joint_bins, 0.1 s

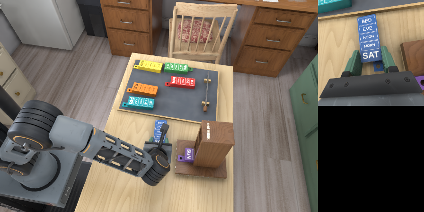R joints -1 29 100 55 68 56, 515 149 26, -6 76 -65, 100 8 0, 45. Torso joints 362. Base. Camera 567 -211 809, -8 56 -83, 99 17 1

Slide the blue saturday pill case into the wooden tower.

128 124 125 126 132 134 106 128 128 128 128
